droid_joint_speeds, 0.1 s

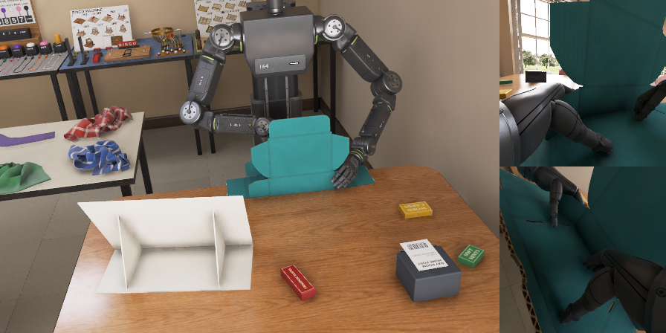R joints 26 31 -65 108 12 -60 41, 429 -28 763, 3 1 -100, 87 49 4, 81, tips 13 -11 103, 18 88 105, 3 89 105, -11 90 102, -23 88 86. L joints 18 44 -57 87 32 13 59, 490 116 773, 22 -79 -57, -92 1 -39, 81, tips 24 11 103, 18 -87 105, 3 -90 105, -11 -90 102, -24 -88 86. Torso joints 733. Base. Camera 1999 -222 1666, -88 3 -47, 8 99 -8

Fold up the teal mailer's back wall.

[0.00, 0.00, 0.00, 0.00, 0.00, 0.00, 0.00, 0.11, 0.000, 0.000, 0.000, 0.000, 0.000, 0.000, 0.000, 0.000, 0.000, 0.000, 0.000, 0.000, 0.000, 0.000, 0.000, 0.00, 0.00, 0.00, 0.00, 0.00, 0.00, 0.00, 0.00, 0.000, 0.000, 0.000, -0.007, -0.008, -0.012, 0.000, 0.000, 0.000, 0.000, 0.000, 0.000, 0.000, 0.000, 0.000, 0.000, 0.000, 0.000, 0.00]
